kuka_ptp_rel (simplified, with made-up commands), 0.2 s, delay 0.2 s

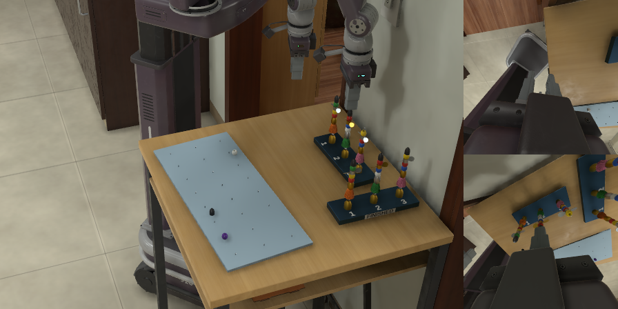R joints -3 36 31 83 0 29 -31, 478 -167 978, 0 0 -100, 56 -83 0, 0. L joints -40 20 62 97 3 2 65, 256 24 907, -1 0 -100, 48 -88 -1, 26. Torso joints 843. Camera 889 -1619 1937, -36 71 -60, 89 46 1

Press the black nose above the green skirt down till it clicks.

R: PTP_REL {A1 -0.06, A2 0.97, A3 0.12, A4 -0.61, A5 0.01, A6 -0.46, A7 0.05}
R: GRIP(0.3)
L: PTP_REL {A1 0.04, A2 0.04, A3 -0.02, A4 -0.08, A5 0.00, A6 0.07, A7 -0.04}
